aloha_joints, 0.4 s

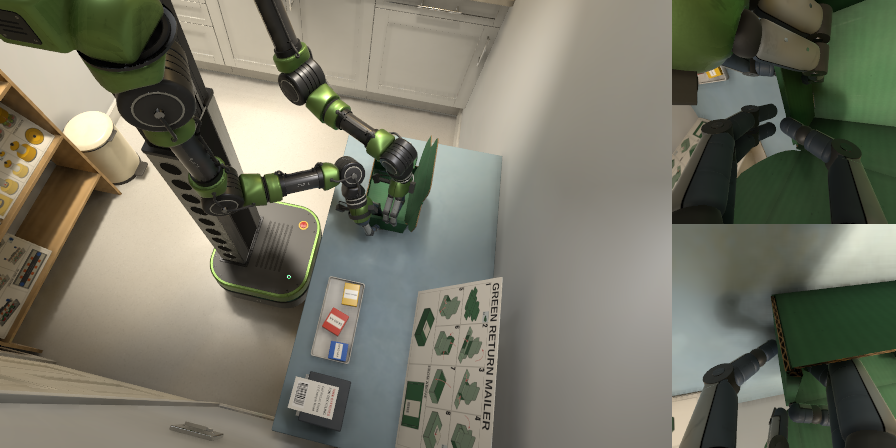R joints -30 -3 89 -41 -82 -48, 490 -84 928, 45 15 -88, -6 99 13, 4, tips 0 -13 144, 12 8 144, -12 8 144. L joints -29 17 75 -11 -84 -74, 535 -84 984, 3 -54 -84, 31 80 -51, 3, tips 0 5 139, 12 -16 146, -12 -16 146. Torso joints 835. Base. Camera 476 -634 2105, -8 40 -91, 97 22 1
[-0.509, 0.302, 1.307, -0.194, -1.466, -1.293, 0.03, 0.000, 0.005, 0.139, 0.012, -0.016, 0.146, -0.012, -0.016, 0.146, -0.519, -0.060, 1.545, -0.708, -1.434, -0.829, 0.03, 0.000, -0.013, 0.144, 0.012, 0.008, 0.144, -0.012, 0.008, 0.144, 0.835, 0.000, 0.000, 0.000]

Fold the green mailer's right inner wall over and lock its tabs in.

[-0.511, 0.305, 1.247, -0.197, -1.428, -1.283, 0.38, 0.000, 0.048, 0.149, 0.012, -0.016, 0.146, -0.012, -0.016, 0.146, -0.518, -0.053, 1.523, -0.704, -1.422, -0.820, 0.00, 0.000, 0.006, 0.135, 0.012, -0.005, 0.139, -0.012, -0.011, 0.134, 0.834, 0.000, 0.000, 0.000]
